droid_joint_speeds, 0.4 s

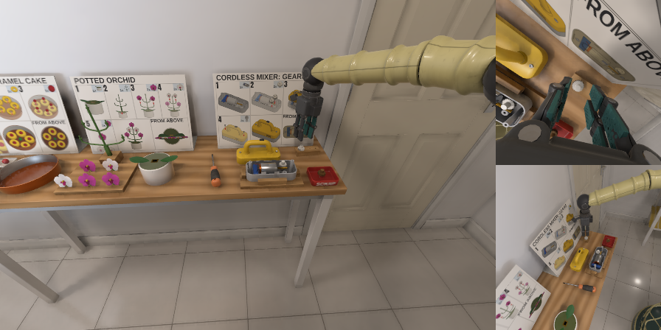R joints 120 18 49 71 -51 -74 4, 909 -89 97, 0 1 -100, 55 -84 -1, 35. Torso joints 504. Camera 136 13 515, 78 12 -61, 16 -99 0

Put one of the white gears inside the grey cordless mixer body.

[-0.03, 0.01, -0.04, 0.05, -0.02, 0.08, 0.01, 0.79, 0.000]
